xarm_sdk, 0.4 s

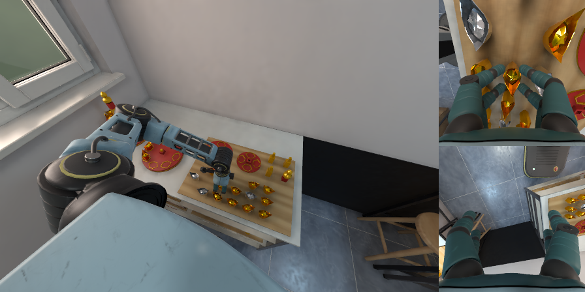R 300 -369 1120, 0 0 -100, 0 100 0, 112, tips 19 -66 131, 19 66 131, -19 66 131, -19 -66 131. L 343 198 804, 0 0 -100, 92 39 0, 21, tips 19 19 131, 19 -18 131, -19 -19 131, -19 19 131. Base. Head 36 52. Camera 113 43 1454, 50 36 -79, 59 -81 0
right.set_servo_cartesian([299.7, -368.7, 1120.4, 179.8, 0.2, 180.0])
right.set_gripper_position(850)
right.move_thumb(18.6, -65.9, 131.1)
right.move_index(18.6, 65.8, 131.2)
right.move_middle(-18.6, 65.8, 131.2)
right.move_ring(-18.6, -65.8, 131.2)
left.set_servo_cartesian([343.3, 197.9, 804.4, -180.0, -0.1, 112.9])
left.set_gripper_position(159)
left.move_thumb(18.6, 18.9, 130.8)
left.move_index(18.6, -18.2, 131.1)
left.move_middle(-18.6, -18.8, 130.7)
left.move_ring(-18.6, 18.7, 130.8)
base.move(0.0, 0.0, 0.0)
head.move(35.9, 52.0)

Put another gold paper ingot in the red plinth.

right.set_servo_cartesian([299.8, -368.7, 1120.3, 179.9, 0.2, 180.0])
right.move_thumb(18.6, -65.8, 131.2)
right.move_index(18.6, 65.7, 131.2)
right.move_middle(-18.6, 65.7, 131.2)
right.move_ring(-18.6, -65.7, 131.2)
left.set_servo_cartesian([343.8, 198.4, 795.2, -180.1, 0.0, 112.9])
left.set_gripper_position(116)
left.move_thumb(18.6, 16.5, 130.5)
left.move_index(18.6, -15.0, 130.0)
left.move_middle(-18.6, -16.8, 130.6)
left.move_ring(-18.6, 16.6, 130.8)
head.move(35.8, 52.0)
